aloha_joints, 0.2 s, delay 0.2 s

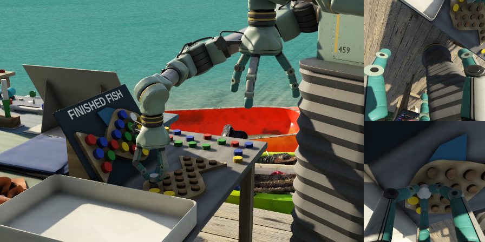R joints 57 45 -69 80 -142 99 29, 531 -331 51, 0 0 -100, -89 45 1, 23, tips 0 -20 146, 16 9 146, -17 10 146. L joints 100 13 -86 98 -119 117 -43, 453 -7 340, 0 0 -100, 0 -100 0, 142, tips 0 82 147, 71 -41 147, -71 -41 147. Torso joints 478. Base. Camera 1198 739 601, -56 -78 -30, -81 58 -1
[1.744, 0.222, -1.495, 1.707, -2.074, 2.040, -0.755, 1.00, 0.000, 0.082, 0.147, 0.071, -0.041, 0.147, -0.071, -0.041, 0.147, 0.990, 0.780, -1.209, 1.393, -2.483, 1.724, 0.506, 0.16, 0.000, -0.020, 0.146, 0.016, 0.009, 0.146, -0.017, 0.010, 0.146, 0.478, 0.000, 0.000, 0.000]

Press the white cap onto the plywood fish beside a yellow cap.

[1.744, 0.222, -1.495, 1.707, -2.073, 2.040, -0.755, 1.00, 0.000, 0.082, 0.147, 0.071, -0.041, 0.147, -0.071, -0.041, 0.147, 0.995, 0.763, -1.213, 1.372, -2.489, 1.717, 0.503, 0.06, 0.000, 0.004, 0.133, -0.012, -0.007, 0.126, 0.011, -0.007, 0.127, 0.478, 0.000, 0.000, 0.000]
